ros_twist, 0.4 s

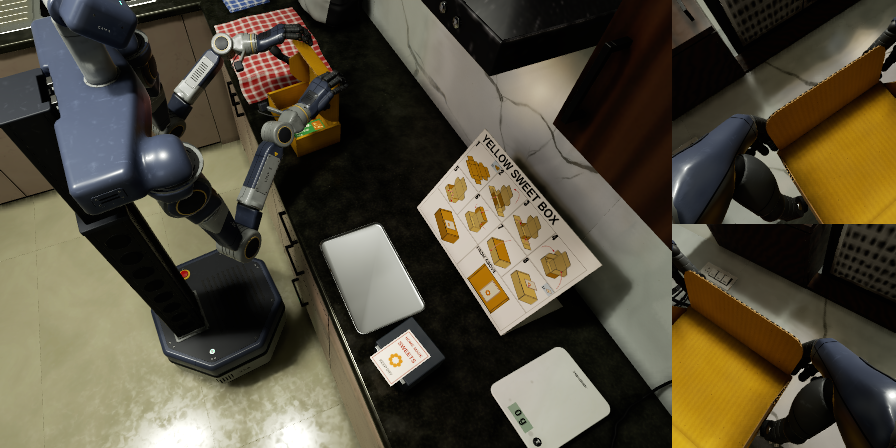R 565 60 202, 76 31 -57, 53 22 82, 69, tips 15 5 125, 21 88 125, 4 89 126, -13 87 122, -27 85 110. L 564 267 202, 76 -31 -57, -53 21 -82, 69, tips 15 -5 124, 21 -89 125, 4 -89 125, -13 -90 122, -27 -92 108. Base. Camera 114 -841 1067, 25 48 -84, 89 -46 0

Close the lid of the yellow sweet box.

right_twist: {linear: {x: -0.091, y: -0.006, z: -0.022}, angular: {x: 0.12, y: -0.31, z: -0.01}}
right_gripper: {position: 0.056}
right_thumb: {thumb_x: 0.000, thumb_y: 0.006, thumb_z: 0.000}
right_index: {index_x: 0.000, index_y: -0.009, index_z: 0.000}
right_middle: {middle_x: 0.000, middle_y: -0.009, middle_z: -0.001}
right_ring: {ring_x: 0.000, ring_y: -0.008, ring_z: 0.000}
right_little: {little_x: 0.000, little_y: -0.009, little_z: -0.002}
left_twist: {linear: {x: -0.092, y: 0.005, z: -0.022}, angular: {x: -0.12, y: -0.32, z: 0.00}}
left_gripper: {position: 0.069}
left_thumb: {thumb_x: -0.001, thumb_y: 0.001, thumb_z: 0.002}
left_index: {index_x: 0.000, index_y: 0.002, index_z: 0.003}
left_middle: {middle_x: 0.000, middle_y: 0.000, middle_z: 0.000}
left_ring: {ring_x: 0.000, ring_y: 0.000, ring_z: 0.000}
left_little: {little_x: 0.000, little_y: 0.000, little_z: 0.000}
cmd_vel: {linear: {x: 0.000, y: 0.000}, angular: {z: 0.000}}
